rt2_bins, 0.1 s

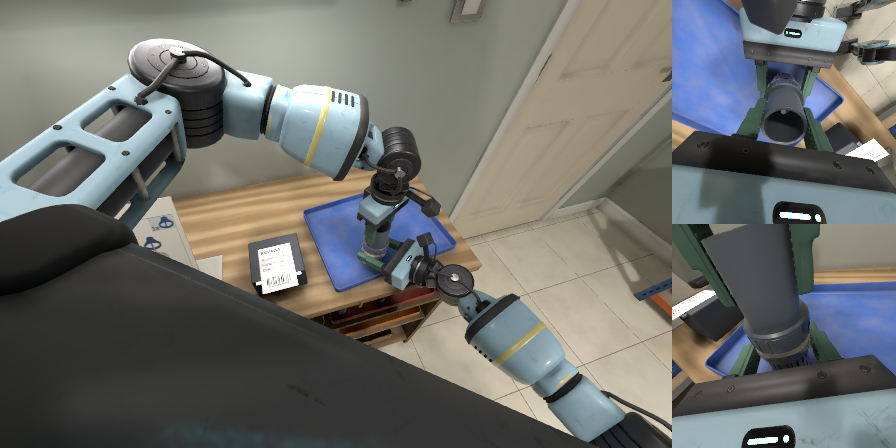R 496 87 48, 27 93 -25, 96 -28 0, 60. L 493 76 122, -1 2 -100, -92 39 1, 48. Base. Head 23 52. Camera 138 29 586, 57 24 -78, 39 -92 0

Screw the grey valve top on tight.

0 128 128 128 128 128 128 140 128 128 128 128 129 85 167 128 128 128 128 128
